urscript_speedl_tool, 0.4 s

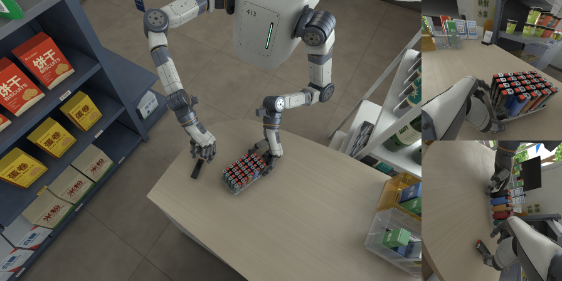R -50 793 354, -17 83 -52, 93 -3 -36, 25, tips 15 19 124, 15 75 126, 6 43 74, -10 40 66, -21 39 60. L 151 818 337, -56 72 -42, -60 0 80, 52, tips 15 -2 125, 15 -91 126, 6 -45 62, -10 -43 56, -22 -42 51. Camera 833, -2 88 47, 100 2 0

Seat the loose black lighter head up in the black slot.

speedl(in_tool([0.021, -0.007, 0.042, 0.00, 0.00, 0.00]), a=5) # right
rq_move(203) # right
set_thumb([0.000, 0.006, 0.000]) # right
set_index([0.000, -0.008, 0.000]) # right
set_middle([-0.002, 0.000, 0.000]) # right
set_ring([0.000, 0.000, -0.003]) # right
set_little([0.002, 0.000, 0.000]) # right
speedl(in_tool([0.000, 0.000, 0.000, 0.00, 0.00, 0.00]), a=5) # left
rq_move(159) # left
set_thumb([0.000, 0.000, 0.000]) # left
set_index([0.000, 0.000, 0.000]) # left
set_middle([0.000, 0.000, 0.000]) # left
set_ring([0.000, 0.000, 0.000]) # left
set_little([0.000, 0.000, 0.000]) # left
